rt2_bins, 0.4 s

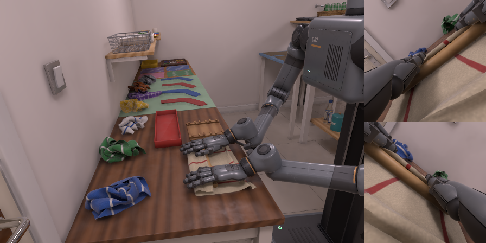R 545 -41 767, 45 2 -90, 89 3 45, 28, tips 57 103 74, 33 143 96, 6 153 101, -22 144 97. L 542 140 767, 45 1 -89, -89 -3 -45, 28, tips 59 -103 74, 33 -143 97, 6 -153 101, -22 -144 97. Base. Camera 632 783 1325, -1 -91 -41, -100 5 -8

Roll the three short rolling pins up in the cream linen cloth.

0 121 128 128 128 128 128 180 128 128 129 128 128 128 128 128 128 128 128 128 121 128 128 128 128 128 181 128 128 128 128 128 128 128 128 128 128 128 128 128 128 128
